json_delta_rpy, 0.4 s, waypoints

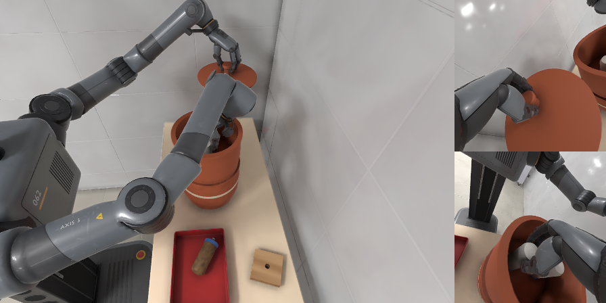R 523 128 330, 1 1 -100, -86 51 0, 41, tips 17 20 124, 26 77 125, 6 77 125, -13 40 66. L 656 427 428, 8 -6 -100, -81 58 -10, 19, tips 17 -29 123, 25 -65 125, 6 -64 124, -14 -58 121. Camera 470 -431 908, 15 66 -74, 98 -20 2

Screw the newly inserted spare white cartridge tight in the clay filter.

{"right": {"position": {"x": 0.7, "y": -0.2, "z": 0.4}, "rotation": {"roll": 0.0, "pitch": 0.0, "yaw": -5.0}, "grip": 0.25, "thumb": {"thumb_x": 4.0, "thumb_y": 40.1, "thumb_z": -15.3}, "index": {"index_x": -2.0, "index_y": -25.2, "index_z": -6.1}, "middle": {"middle_x": 0.0, "middle_y": -24.2, "middle_z": -8.1}, "ring": {"ring_x": -0.1, "ring_y": 0.0, "ring_z": -5.3}}, "left": {"position": {"x": -0.7, "y": -0.8, "z": 2.9}, "rotation": {"roll": 0.0, "pitch": -0.1, "yaw": 0.0}, "grip": 0.05, "thumb": {"thumb_x": 5.5, "thumb_y": -36.0, "thumb_z": -15.9}, "index": {"index_x": -2.0, "index_y": 24.9, "index_z": -10.0}, "middle": {"middle_x": 0.0, "middle_y": 15.2, "middle_z": -7.2}, "ring": {"ring_x": -0.2, "ring_y": 0.1, "ring_z": 0.0}}}
